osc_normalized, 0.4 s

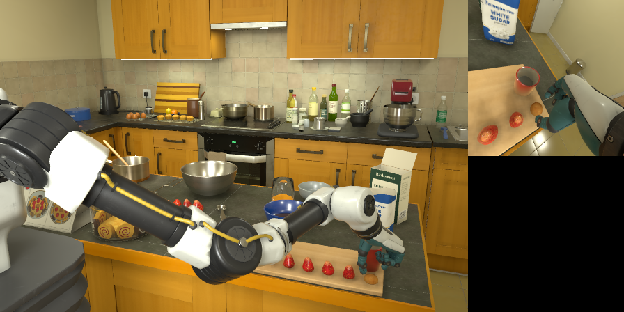R 516 -642 55, 13 11 -99, 65 -76 0, 27, tips 15 18 124, 15 76 125, 6 43 74, -10 40 66, -21 39 60. Base. Camera -409 -657 557, 90 36 -25, 37 -93 -1

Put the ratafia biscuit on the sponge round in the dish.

[0.020, 0.020, -0.153, 0.000, 0.000, 0.000, 0.44, 0.000, 0.000, 0.000, 0.000, 0.000, 0.000, 0.000, 0.000, 0.000, 0.000, 0.000, 0.000, 0.000, 0.000, 0.000, 0.000, 0.000, 0.000]
